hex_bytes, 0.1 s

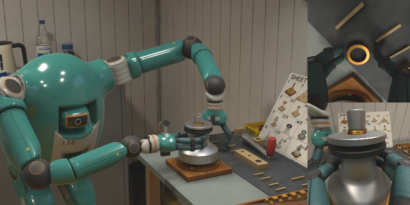R 138 545 1535, 94 1 35, 35 -1 -94, 64, tips 0 -42 146, 12 39 146, -12 39 146. L 215 637 1699, 0 100 1, 96 0 -30, 62, tips 0 40 146, 12 -39 147, -12 -39 147. Base. Camera 659, 0 26 96, 100 2 0

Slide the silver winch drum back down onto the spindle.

7D57FB7FC8008008009CC800800800800800800800800800800800800800800800808800800800800800800800800800800800800
